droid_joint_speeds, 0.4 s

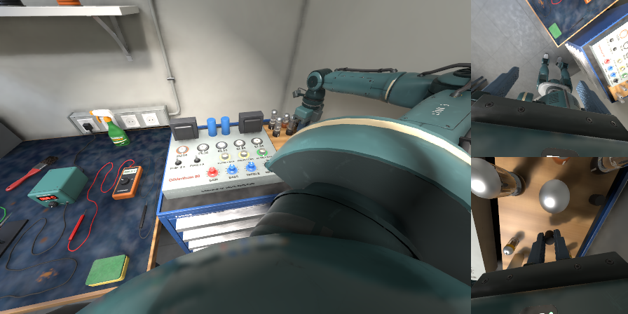R joints 71 112 -83 92 97 -78 -8, 225 -647 72, 0 0 -100, -23 -97 0, 17. L joints 162 21 -125 74 -28 110 -137, 359 142 490, 0 0 -100, 0 -100 0, 110. Torso joints 487. Base. Head -49 44. Camera 82 -62 458, 46 -54 -70, -76 -65 0

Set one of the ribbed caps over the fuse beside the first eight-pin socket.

[0.09, -0.12, 0.27, 0.46, -0.09, -0.30, -0.98, 0.89, 0.00, 0.00, 0.00, -0.01, 0.00, 0.00, 0.00, 0.00, -0.002, 0.000, 0.000, 0.000, 0.00, 0.00]
